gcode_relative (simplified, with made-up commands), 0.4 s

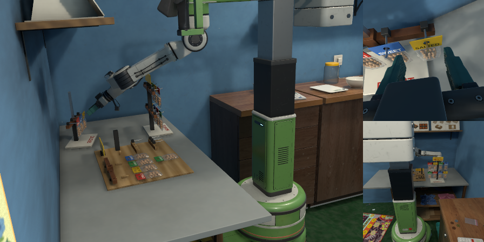R 805 -492 950, 78 -22 -59, -26 -96 1, 64. Base. Camera 899 1550 1459, -29 -91 -29, -95 31 -6

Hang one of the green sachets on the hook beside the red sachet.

G91 G1 X-40.2 Y80.3 Z8.2 A1.7 B12.8 C2.0 S63.7
